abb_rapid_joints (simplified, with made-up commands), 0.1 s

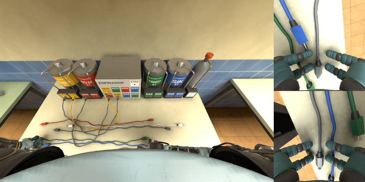R joints 6 39 -86 119 9 -81 98, 124 -91 -8, 0 0 -100, 97 -22 0, 26, tips 19 -21 109, 19 21 108, -19 21 109, -19 -21 109. L joints 28 84 -107 58 157 -29 -83, 143 665 -8, 0 0 -100, -97 26 0, 26, tips 19 21 108, 19 -21 108, -19 -21 108, -19 21 108. Torso joints 870. Base. Head 0 56. Camera 121 0 718, 56 0 -83, 0 -100 0
T_ROB_R: MoveAbsJ [5.9,38.8,-85.8,119.3,8.8,-80.9,98.3], v10, fine, tool0;
T_ROB_R: g_MoveTo 25.8;
T_ROB_R: Set_thumb [18.8,-21.2,108.6];
T_ROB_R: Set_index [18.6,20.8,108.4];
T_ROB_R: Set_middle [-18.6,21.0,108.6];
T_ROB_R: Set_ring [-18.6,-21.0,108.7];
T_ROB_L: MoveAbsJ [28.0,84.3,-107.0,58.4,156.5,-28.5,-82.6], v10, fine, tool0;
T_ROB_L: g_MoveTo 25.8;
T_ROB_L: Set_thumb [18.6,21.0,108.4];
T_ROB_L: Set_index [18.6,-21.0,108.5];
T_ROB_L: Set_middle [-18.6,-21.0,108.5];
T_ROB_L: Set_ring [-18.6,20.6,108.4];
Set_torso [869.8];
Set_base [0.0,0.0,0.0];
Set_head [0.0,56.0];

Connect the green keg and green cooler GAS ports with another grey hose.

T_ROB_R: MoveAbsJ [5.9,38.7,-85.8,118.8,8.8,-80.7,98.3], v20, fine, tool0;
T_ROB_R: g_MoveTo 26.4;
T_ROB_R: Set_thumb [18.8,-21.2,108.8];
T_ROB_R: Set_index [18.6,22.2,109.1];
T_ROB_R: Set_middle [-18.6,21.0,108.7];
T_ROB_R: Set_ring [-18.6,-21.2,109.2];
T_ROB_L: MoveAbsJ [27.7,83.7,-107.0,57.9,157.0,-28.5,-82.8], v30, fine, tool0;
T_ROB_L: g_MoveTo 26.7;
T_ROB_L: Set_thumb [18.6,21.2,108.9];
T_ROB_L: Set_index [18.6,-22.0,108.8];
T_ROB_L: Set_middle [-18.6,-21.1,109.4];
T_ROB_L: Set_ring [-18.6,20.8,109.4];
Set_torso [868.6];
